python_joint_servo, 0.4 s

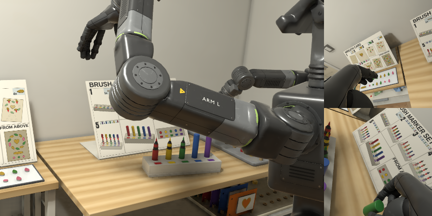R joints 106 72 -98 123 71 -58 38, 461 -258 135, 2 0 -100, 94 33 2, 8, tips 16 30 124, 16 60 125, 7 45 63, -10 42 56, -22 42 51. L joints 117 49 -61 90 -101 107 -143, 499 281 416, 0 0 -100, -100 0 0, 96, tips 15 12 123, 21 -106 124, 4 -106 125, -13 -107 122, -28 -104 102. Torso joints 233. Base. Camera -176 999 543, 55 -80 -25, -81 -58 8
right.servo_j([1.855, 1.255, -1.716, 2.144, 1.246, -1.016, 0.662])
right.gripper.move(0.008)
right.move_thumb(0.016, 0.030, 0.124)
right.move_index(0.016, 0.060, 0.125)
right.move_middle(0.007, 0.045, 0.063)
right.move_ring(-0.010, 0.042, 0.056)
right.move_little(-0.022, 0.042, 0.051)
left.servo_j([2.035, 0.849, -1.070, 1.574, -1.760, 1.859, -2.490])
left.gripper.move(0.096)
left.move_thumb(0.015, 0.012, 0.123)
left.move_index(0.021, -0.106, 0.124)
left.move_middle(0.004, -0.106, 0.125)
left.move_ring(-0.013, -0.107, 0.122)
left.move_little(-0.028, -0.104, 0.102)
torso.move(0.233)
base.move(0.000, 0.000, 0.000)

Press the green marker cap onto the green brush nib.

right.servo_j([1.869, 0.973, -1.638, 2.178, 1.179, -1.170, 0.975])
right.gripper.move(0.000)
right.move_thumb(0.016, 0.050, 0.118)
right.move_index(0.020, 0.040, 0.118)
right.move_middle(0.007, 0.044, 0.063)
right.move_ring(-0.011, 0.043, 0.056)
left.servo_j([2.036, 0.849, -1.069, 1.574, -1.759, 1.859, -2.490])
